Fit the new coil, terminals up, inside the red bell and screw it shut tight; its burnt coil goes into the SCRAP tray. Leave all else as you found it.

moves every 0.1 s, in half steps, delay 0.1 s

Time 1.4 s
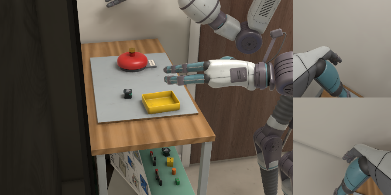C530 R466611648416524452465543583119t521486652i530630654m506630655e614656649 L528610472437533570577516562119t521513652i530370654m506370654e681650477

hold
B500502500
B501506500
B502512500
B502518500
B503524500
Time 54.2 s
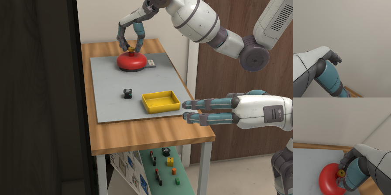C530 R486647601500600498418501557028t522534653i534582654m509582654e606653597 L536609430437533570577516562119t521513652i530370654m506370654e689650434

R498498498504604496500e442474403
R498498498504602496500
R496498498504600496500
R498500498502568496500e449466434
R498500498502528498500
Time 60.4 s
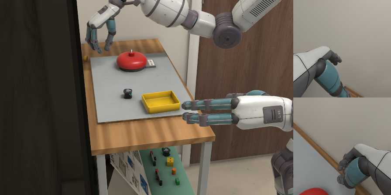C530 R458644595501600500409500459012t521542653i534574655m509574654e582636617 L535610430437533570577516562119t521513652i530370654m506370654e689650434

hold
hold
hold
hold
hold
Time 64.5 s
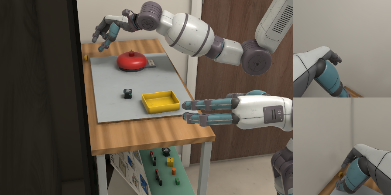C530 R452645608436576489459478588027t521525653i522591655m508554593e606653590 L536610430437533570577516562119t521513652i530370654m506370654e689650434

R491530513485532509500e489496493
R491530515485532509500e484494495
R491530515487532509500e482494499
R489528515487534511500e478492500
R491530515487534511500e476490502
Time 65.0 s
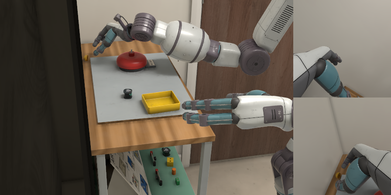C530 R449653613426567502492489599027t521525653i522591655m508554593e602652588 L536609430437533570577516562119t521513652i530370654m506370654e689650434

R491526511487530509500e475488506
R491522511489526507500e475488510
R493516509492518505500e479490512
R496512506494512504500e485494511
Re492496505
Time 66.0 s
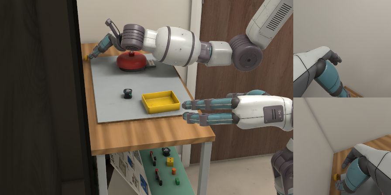C530 R446659617422561514518500598027t521525653i522591655m508554593e596649591 L536609430437533570577516562119t521513652i530370654m506370654e689650434

R485514509500496500500e492494523
R483516507500494500500t500504500i500495500
R482518505500494500500t500504500i501495500
R480514504500494500500i501495500
R480510502t500504500i501495500
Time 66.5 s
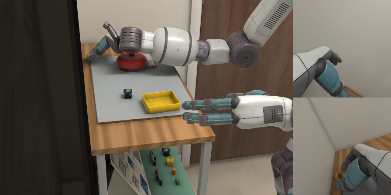C530 R442663619422562511514500599018t521531653i523585655m508554593e594648596 L536610430437533570577516562119t521513652i530370654m506370654e689650434

R484510503498496500500t500504500i500495500
R488508501t500504500i500495500
R492506501500498500500t500504500i500495500
Rt500504500i501495500
R500500500t500502499i501496499
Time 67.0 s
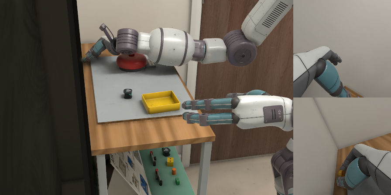C530 R438665620422562508511500599010t522536653i523578655m508554593e591646596 L536609430437533570577516562119t521513652i530370654m506370654e689650434

R500492500t500507498i501492497m500500497
R500480500t500512497i501488496m500499496
R504472502t500508498i500494498
R512472503t501506499i501496499m500500496
R514476503m500500496
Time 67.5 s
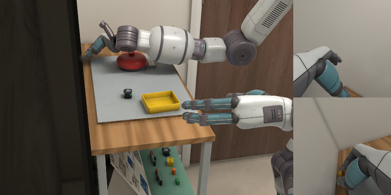C530 R439661620422562508511500599008t521537653i524577655m508553589e592647596 L536609430437533570577516562119t521513652i530370654m506370654e689650434

R514482503m500500496
Rm500500496
hold
Rm500500496
hold
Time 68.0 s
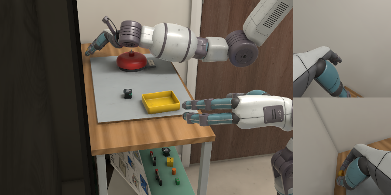C530 R441658620422562508511500599008t522537653i524577655m508554583e593647597 L536609430437533570577516562119t521513652i530370654m506370654e689650434

Rm500501498
hold
R502498498502498498500
R505498492505494492500
R507498487507490487500e499498514
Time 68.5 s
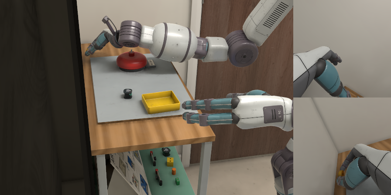C530 R442658619423563508509498600009t522537653i524577655m508555581e593647597 L536610430437533570577516562119t521513652i530370654m506370654e689650434

R508496479510486481500e497496518
R510496475514484475500
R512494471514482473500
R512494471514480471500
R512494471514478471500i500494498m500501499
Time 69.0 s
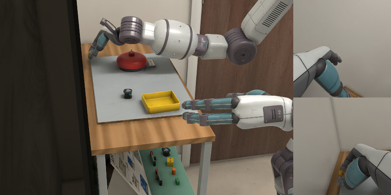C530 R445657613436577506495487599009t522537653i524577655m508555581e592646600 L536609430437533570577516562119t521513652i530370654m506370654e689650434

R513494469516480471500
R513496469516480471500i500495499
R513496469514480471500t502506498
R512496471514480473500t502507498i501494498e481486513
R511496469514480473500t501506498i501494498e479486512
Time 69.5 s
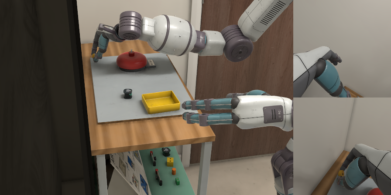C530 R449657605458590509472478593009t522537653i523578655m508556580e589644603 L536610430437533570577516562119t521513652i530370654m506370654e689650434

R511496469514480471500t500507499i501492498m500500499
R513500469514480471500t500508498i501491498
R511498469514480471500t501507498i501492498
R511500467514480471500t501506499i501494499
R513502467514480471500
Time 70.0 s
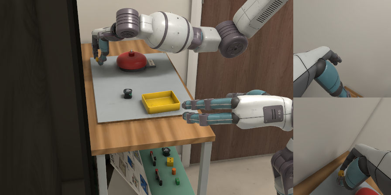C530 R454657596483597518447476581009t522537653i523577655m509556579e582640604 L536609430437533570577516562119t521513652i530370654m506370654e689650434

R513502467514480473500t501505499i501495499
R511502467516480473500t501507498i501493498
R511504467516482471500t500505498i500495498
R513504467514482471500t500505499m500500501
R513506465514480471500t500506498i501493498
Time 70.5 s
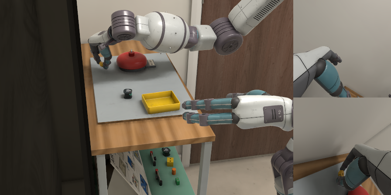C530 R457658589503595530430481569009t523537653i523577655m509556579e577637602 L536609430437533570577516562119t521513652i530370654m506370654e689650434

R513506465514480471500t500505499i500495499
R513504467514480473500e477482492
R513504467514480473500i501495499
R512506471514482473500t500506499i501493498
R510506473512486477500t500505499i501494498m500500499
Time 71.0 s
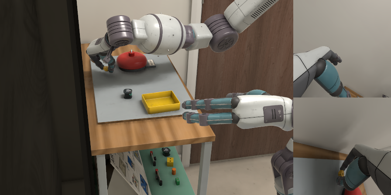C530 R462659580522586546414494551009t522537653i524577655m509556580e570632598 L536610430437533570577516562119t521513652i530370654m506370654e689650434

R506504480507490485500
R505508488503494490500
R502514496m500500501
R500514498
R500510500500500500500
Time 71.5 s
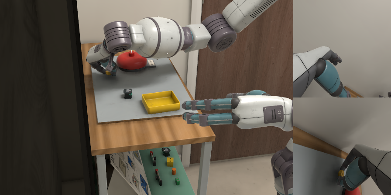C530 R463662577527582551411500546009t522537653i524577654m509555579e569631596 L536610430437533570577516562119t521513652i530370654m506370654e689650434

hold
R500502500
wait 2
Rt500503500i500497500
R500500500500498500500t500499500i500499500
R500498500i500501500
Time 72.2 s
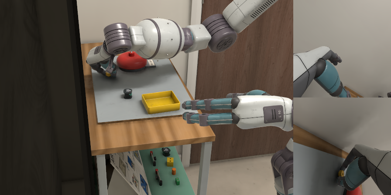C530 R463663577527582551411500546010t522536653i523577655m509555580e569631596 L536609430437533570577516562119t521513652i530370654m506370654e689650434

hold
Rt500499500i500501500
R500498500500498500500i500502500
R500486500t500495500i499506500
R500470500t500492500i499510500m500498504
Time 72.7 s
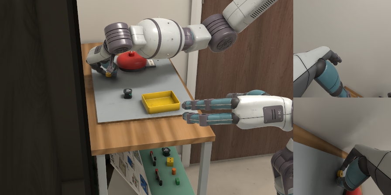C530 R464661577526582551410500545014t522533653i523581655m509556580e569631597 L536610430437533570577516562119t521513652i530370654m506370654e689650434

R500452500498500502500t499489500i498512500m500499505
R500446500494498502500t500490500i499511500m500500507
R500448500486496505500t500494500m500500508
R500454500477494508500t500497500m500500507
R500462498473492510500m500500505
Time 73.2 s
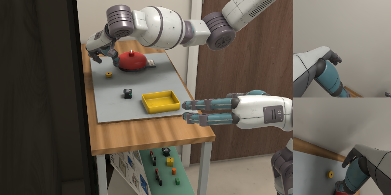C530 R463650576522586545409501543032t522522653i522595655m509554589e568630599 L536610430437533570577516562119t521513652i530370654m506370654e689650434

R498468498473492510500e514508521
R498474500475494510500
R498476502477494508500
R500484500484496505500
R500490498490498503500
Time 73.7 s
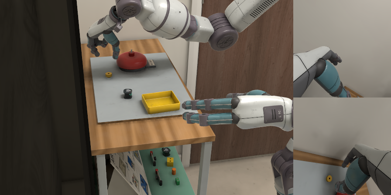C530 R462642575511596525407502536033t521521653i522595655m509554593e573633604 L536609430437533570577516562119t521513652i530370654m506370654e689650434

hold
R500500498498500502500
R500500500
hold
hold
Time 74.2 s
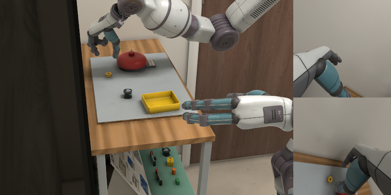C530 R462641575510597522406501535033t521521653i522595655m509554593e574633604 L536610430437533570577516562119t521513652i530370654m506370654e689650434

Rt500496501i500505501m500500505
Rt500486502i504517502m499503525
Rt500475500i506523501m498529550
Rt500472498i510526498m500566553
Rt500479497i508516498m502563534
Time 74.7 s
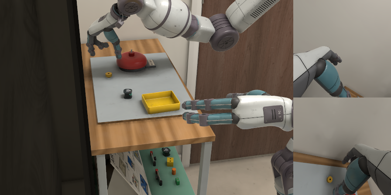C530 R462641575510597522406501535069t521502655i526616656m507568634e574633604 L536609430437533570577516562119t521513652i530370654m506370654e689650434

Ri506510498m503543511
Rm501520500
Rm500510499
R502500502t500501500i500498500m500499499
R509500511498498502500t500504501i500495501m500492500
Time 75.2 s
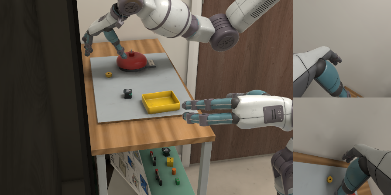C530 R463641575510597522406501535119t521487652i534628654m509628654e574633604 L536609430437533570577516562119t521513652i530370654m506370654e689650434

R518500522496498502500t500508501i500492500m500489500
R524500528494498504500t500510501i500493499m500489500
R526500530494498505500t500511500m500489500
R526500530494498504500t500510500i500494499m500489500
R526500530494498504500t500510500i500492500m500489500
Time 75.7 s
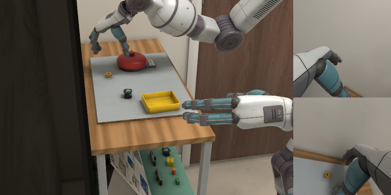C530 R468641581506598517406500533091t521501653i533615655m509610655e581637611 L536609430437533570577516562119t521513652i530370654m506370654e689650434

R524500530494498504500t500511500i500490500m500489500
R526502530494498504500t500511500i500490500m500489500
R526498530494498504500t500511500i500490500m500495500
R526500530494498504500t500510500i500490500m500495500
R526500528494498504500t500502500i500499500
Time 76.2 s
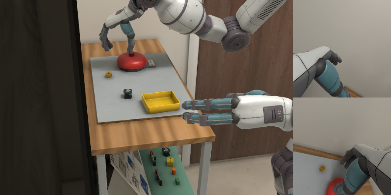C530 R474641588502599512405498531063t521516653i533601655m509598655e589640617 L536609430437533570577516562119t521513652i530370654m506370654e689650434

R526500530494498504500t500498500i500499500m500499500
R526500528494498505500t499500500i500497500m500499500e537508533
R526500530494498505500t500501500i500499500m500499500
R526500530494498504500t500508499i500497499m500496499
R524498530494498504500t500502500i500498500m500501500
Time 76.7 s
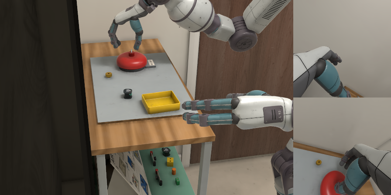C530 R482641596497600505404495529056t521519653i533597655m509594654e601643626 L536609430437533570577516562119t521513652i530370654m506370654e689650434

R522502526494498504500t500503500m500499500
R520502522494498504500t500499500m500502500
R511500513m500501500
R504498504
R500500500
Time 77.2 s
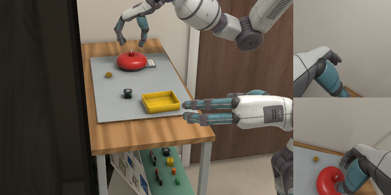C530 R486641601494600501404494528054t521521653i533595655m509595654e607644630 L536609430437533570577516562119t521513652i530370654m506370654e689650434

hold
hold
hold
R500512498t500503500i500496500m500497500
R500524496t500507500i500493500m500493500
R500530494t500510500i500490500m500490500
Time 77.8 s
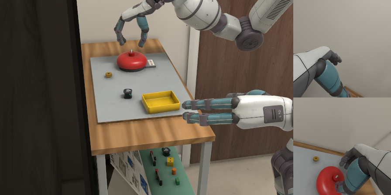C530 R486641601494600501404494528053t521521653i533594655m509595654e608645629 L536609430437533570577516562119t521513652i530370654m506370654e689650434

R500530496t500511500i500489500m500489500
R500530498t500510500i500489500m500489500
R500526500t500509500i500494500m500490500
R500516500t500508500i500494500m500495500
R500510500t500502500m500497500
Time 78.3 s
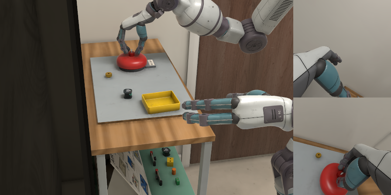C530 R486649600494600501404494528022t521536653i533579655m509578654e611646628 L536609430437533570577516562119t521513652i530370654m506370654e689650434

R500506500t500503500
R500504500t501507498i499495498m500496498
Rt502517495i499491497m500492497
Rt502520493i499490496m499490496
Rt502518494m499492497
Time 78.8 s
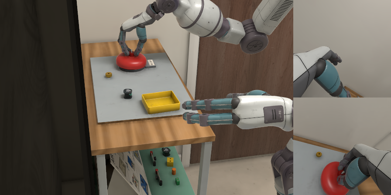C530 R486651600494600501404494528013t522541653i533575654m509575654e612647628 L536610430437533570577516562119t521513652i530370654m506370654e689650434

Ri498491497m499492497
Rt501516495m500492497
R498500500t501515496i498492498
R500488500t501514496m500493498
R500474500t501511497i499494498m500494498
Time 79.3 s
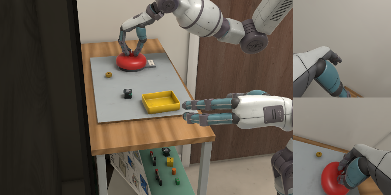C530 R486650600494600501404494528012t522542652i534574654m509574654e612647628 L536610430437533570577516562119t521513652i530370654m506370654e689650434

R500462502t500508498i499495499m500496499
R500456502t500507498i499496499
R500446500
R504440494t500506498m500497498
R520448480500510498500t500504499i500497499
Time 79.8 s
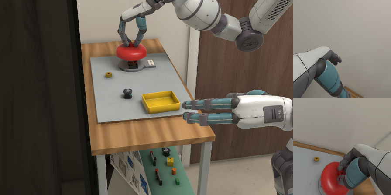C530 R486639600494600501404494528013t521541653i533575655m509574655e607645629 L536609430437533570577516562119t521513652i530370654m506370654e689650434

R539464459500520498500t500503499i500498499m500498499
R559484441500528498500t500504499
R570498429500532498500t500506498i499497499
R572508426502534498500t501508498i499496499m500497499e515524439
R570514427502536498500m500496498e517522439
